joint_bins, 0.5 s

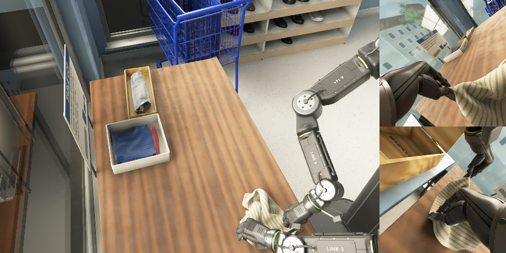R joints 60 2 -105 80 21 -70 95, 477 100 860, 2 0 -100, 100 9 2, 0, tips 13 32 105, 18 42 105, 2 39 106, -11 38 102, -23 40 92. L joints 76 27 -119 58 34 17 54, 658 90 928, 28 -32 -90, -58 69 -43, 0, tips 11 -32 105, 20 -40 105, 2 -40 106, -11 -38 102, -24 -40 92. Torso joints 841. Base. Camera 902 475 1906, -14 -66 -74, -97 24 -3

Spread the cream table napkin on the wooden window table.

146 153 123 173 122 124 129 0 128 128 128 128 128 128 128 128 128 128 128 128 128 128 128 136 137 137 147 132 109 126 0 128 128 128 128 128 128 128 128 128 128 128 128 128 128 128 129 128 128 128
